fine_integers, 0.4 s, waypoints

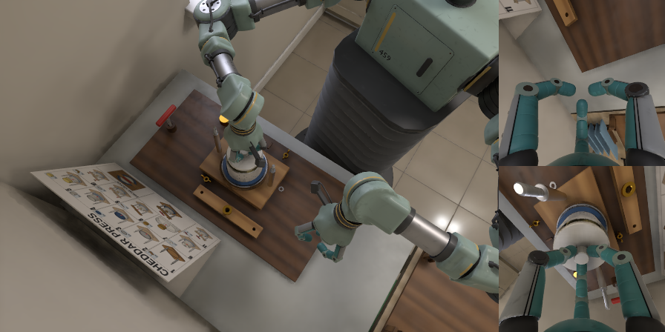R 488 -118 163, 0 1 -100, 74 -67 0, 19, tips 0 -18 146, 15 9 146, -15 8 147. L 510 178 201, 32 -3 -95, -90 -32 -29, 22, tips 0 19 132, 16 -9 132, -16 -9 132. Base. Camera 705 174 1031, -22 -27 -94, -78 63 0
48780,-11823,16279,-28665,-12740,-63,1853,0,-1757,14619,1486,864,14640,-1494,821,14668,51037,17849,20120,-23844,17273,-4136,2189,0,1920,13228,1643,-932,13213,-1633,-921,13221,0,0,0

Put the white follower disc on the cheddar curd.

48882,-11816,15463,-28774,-12789,-3,410,0,-690,14131,113,149,13947,-93,25,13954,51020,17835,20133,-23842,17271,-4135,2235,0,1933,13219,1669,-943,13229,-1661,-931,13237,-6,0,0
